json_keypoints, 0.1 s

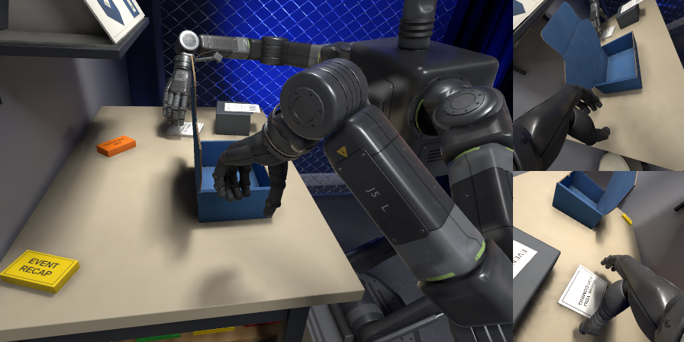R 529 -347 853, 0 0 -100, 24 97 0, 96, tips 15 -21 118, 21 115 119, 4 115 120, -13 116 116, -28 113 96. L 416 242 941, 0 0 -100, -51 86 0, 43, tips 15 -18 124, 21 -76 125, 5 -76 125, -13 -77 121, -28 -78 109. Base. Camera 512 645 1234, -19 -84 -50, -98 18 8
{"right": {"points": [528.8, -347.1, 972.7, 515.0, -403.6, 852.8, 543.3, -291.1, 852.7], "thumb": [15.1, -20.8, 117.7], "index": [20.9, 115.1, 119.2], "middle": [4.2, 115.4, 120.3], "ring": [-12.5, 115.9, 116.2], "little": [-28.4, 113.2, 95.9]}, "left": {"points": [416.2, 241.9, 1060.8, 399.8, 269.4, 940.9, 431.8, 214.9, 940.7], "thumb": [15.4, -17.9, 124.4], "index": [20.7, -76.0, 125.4], "middle": [4.5, -76.1, 124.8], "ring": [-12.7, -76.7, 121.5], "little": [-27.6, -78.4, 109.4]}, "base": [0.0, 0.0, 0.000]}

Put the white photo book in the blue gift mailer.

{"right": {"points": [529.9, -346.1, 947.5, 516.4, -402.5, 827.5, 544.5, -290.1, 827.4], "thumb": [15.1, -21.0, 117.7], "index": [20.9, 115.2, 119.1], "middle": [4.2, 115.3, 120.6], "ring": [-12.6, 115.9, 116.7], "little": [-28.5, 113.1, 96.3]}, "left": {"points": [416.0, 242.0, 1060.9, 399.7, 269.5, 941.0, 431.7, 215.0, 940.8], "thumb": [15.4, -18.3, 123.7], "index": [20.8, -76.1, 125.4], "middle": [4.5, -76.3, 125.2], "ring": [-12.7, -76.8, 121.4], "little": [-27.2, -78.1, 109.4]}, "base": [0.1, 0.0, 0.000]}
